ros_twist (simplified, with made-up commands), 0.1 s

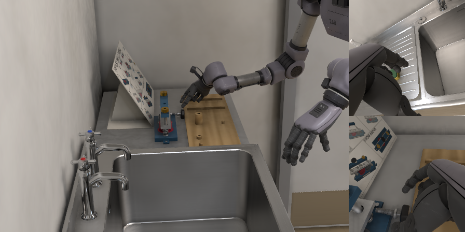R 459 -516 72, 62 -11 -77, -39 -90 -18, 34, tips 15 13 124, 23 80 126, 5 43 74, -11 40 66, -27 37 59. L 520 424 293, 0 0 -100, -100 0 0, 96, tips 15 12 123, 26 -105 124, 5 -106 125, -16 -106 122, -40 -102 103. Base. Camera 1269 1410 923, -34 -85 -40, -92 38 -3

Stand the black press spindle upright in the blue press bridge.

right_twist: {linear: {x: 0.002, y: -0.004, z: -0.019}, angular: {x: 0.02, y: -0.04, z: 0.00}}
right_gripper: {position: 0.034}
right_thumb: {thumb_x: 0.000, thumb_y: 0.000, thumb_z: 0.000}
right_index: {index_x: 0.000, index_y: 0.000, index_z: 0.000}
right_middle: {middle_x: 0.000, middle_y: 0.000, middle_z: 0.000}
right_ring: {ring_x: 0.000, ring_y: 0.000, ring_z: 0.000}
right_little: {little_x: 0.000, little_y: 0.000, little_z: 0.000}
left_twist: {linear: {x: 0.000, y: 0.000, z: 0.000}, angular: {x: 0.00, y: 0.00, z: 0.00}}
left_gripper: {position: 0.096}
left_thumb: {thumb_x: 0.000, thumb_y: 0.000, thumb_z: 0.000}
left_index: {index_x: 0.000, index_y: 0.000, index_z: 0.000}
left_middle: {middle_x: 0.000, middle_y: 0.000, middle_z: 0.000}
left_ring: {ring_x: 0.000, ring_y: 0.000, ring_z: 0.000}
left_little: {little_x: 0.000, little_y: 0.000, little_z: 0.000}
cmd_vel: {linear: {x: 0.000, y: 0.000}, angular: {z: 0.00}}
